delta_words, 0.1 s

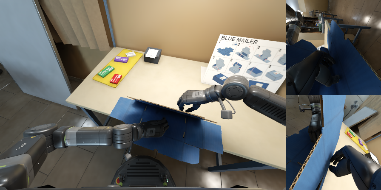R 207 472 262, 0 100 0, -94 0 35, 7, tips 15 36 124, 21 59 126, 4 57 125, -12 58 122, -27 60 109. L 72 539 217, 24 68 69, -96 9 25, 40, tips 15 -20 124, 21 -74 125, 4 -74 125, -12 -75 122, -27 -77 109. Base. Head 0 49. Camera 1337, 0 80 60, 100 0 0

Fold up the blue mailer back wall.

R right 38 up 27 away 5 cw 4 close 1t500501500i500498500m500500500r500499500l500500500 L left 1 down 7 near 1 tipnear 1 close 1t515499500i500500500m500500500r500499500l500500500 B500500500
